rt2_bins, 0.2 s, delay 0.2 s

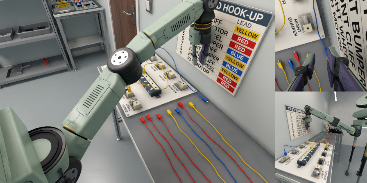R 897 24 202, 10 -6 -99, 85 -51 11, 22. Base. Camera 292 -301 593, 46 59 -66, 77 -64 -4

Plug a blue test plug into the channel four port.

0 127 115 100 115 126 147 208 128 128 128
